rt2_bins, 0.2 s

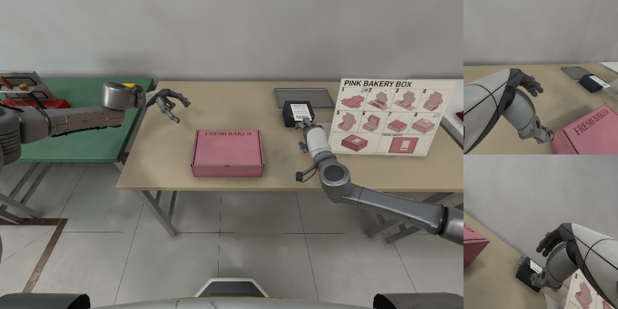R 640 -255 137, 74 4 -67, 67 10 74, 46, tips 14 20 134, 25 83 135, 6 83 135, -11 43 72. L 762 201 154, -15 -73 -67, -98 20 0, 81, tips 11 -2 134, 26 -99 135, 7 -100 135, -11 -43 71. Base. Head 0 52. Camera 131 0 679, 61 0 -79, 0 -100 0

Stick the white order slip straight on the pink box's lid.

0 145 104 123 134 103 119 145 128 126 128 128 128 128 128 128 128 128 128 128 128 128 128 128 128 128 54 128 128 128 128 128 128 128 128 128 128 128 128 128 128 128 128 128
